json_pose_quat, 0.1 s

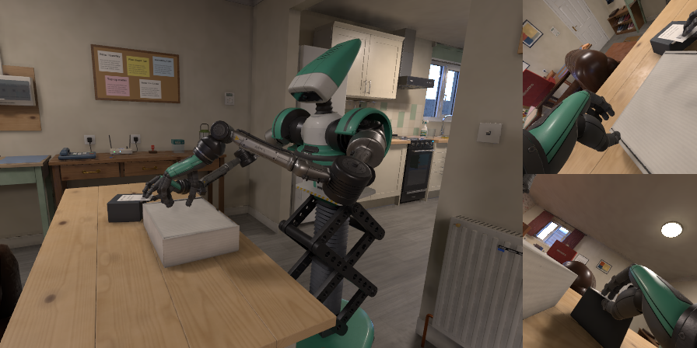R 669 -257 878, 84 27 -47, 45 15 88, 4, tips 15 36 124, 24 54 126, 6 55 126, -10 40 67, -21 39 59. L 636 118 965, 6 -3 -100, -92 38 -6, 31, tips 15 -24 125, 21 -70 125, 4 -70 126, -13 -70 122, -28 -73 109. Base. Camera 807 875 1205, -47 -86 -21, -88 48 3
{"right": {"position": [0.669, -0.257, 0.878], "rotation": [0.302, 0.505, 0.694, 0.415], "gripper": 0.004, "thumb": [0.015, 0.036, 0.124], "index": [0.024, 0.054, 0.126], "middle": [0.006, 0.055, 0.126], "ring": [-0.010, 0.040, 0.067], "little": [-0.021, 0.039, 0.059]}, "left": {"position": [0.636, 0.118, 0.965], "rotation": [0.017, -0.555, 0.831, -0.027], "gripper": 0.031, "thumb": [0.015, -0.024, 0.125], "index": [0.021, -0.070, 0.125], "middle": [0.004, -0.070, 0.126], "ring": [-0.013, -0.070, 0.122], "little": [-0.028, -0.073, 0.109]}, "base": [0.000, 0.000, 0.000]}

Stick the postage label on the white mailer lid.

{"right": {"position": [0.669, -0.257, 0.877], "rotation": [0.302, 0.505, 0.695, 0.414], "gripper": 0.002, "thumb": [0.015, 0.040, 0.124], "index": [0.024, 0.055, 0.126], "middle": [0.006, 0.056, 0.124]}, "left": {"gripper": 0.030, "index": [0.021, -0.070, 0.126], "little": [-0.028, -0.072, 0.110]}}
